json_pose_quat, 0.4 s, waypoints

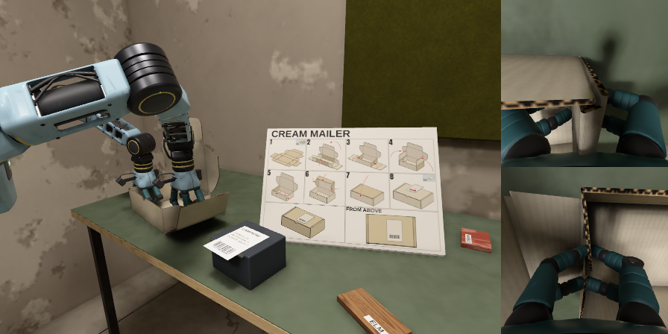R 482 -127 35, 0 0 -100, -1 100 0, 0, tips 19 0 128, 19 13 128, -19 7 106, -19 -7 106. L 466 120 -1, 1 13 -99, 0 99 13, 15, tips 19 9 108, 19 -23 108, -19 -24 108, -19 8 107. Base. Camera 90 -826 374, 66 71 -26, 73 -69 -4
{"right": {"position": [0.482, -0.127, 0.035], "rotation": [0.000, 0.004, -1.000, -0.001], "gripper": 0.000, "thumb": [0.019, 0.000, 0.128], "index": [0.019, 0.013, 0.128], "middle": [-0.019, 0.007, 0.106], "ring": [-0.019, -0.007, 0.106]}, "left": {"position": [0.466, 0.120, -0.001], "rotation": [0.006, -0.001, 0.998, 0.065], "gripper": 0.015, "thumb": [0.019, 0.009, 0.108], "index": [0.019, -0.023, 0.108], "middle": [-0.019, -0.024, 0.108], "ring": [-0.019, 0.008, 0.107]}, "base": [0.000, 0.000, 0.000]}

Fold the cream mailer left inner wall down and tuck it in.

{"right": {"position": [0.484, -0.127, 0.033], "rotation": [-0.001, 0.002, -1.000, -0.004], "thumb": [0.018, 0.017, 0.118], "index": [0.019, -0.006, 0.119], "middle": [-0.019, -0.002, 0.099], "ring": [-0.019, 0.002, 0.099]}, "left": {"position": [0.464, 0.121, -0.021], "rotation": [0.004, -0.001, 0.997, 0.078], "index": [0.019, -0.022, 0.107], "middle": [-0.019, -0.023, 0.108]}, "base": [0.000, 0.000, -0.001]}
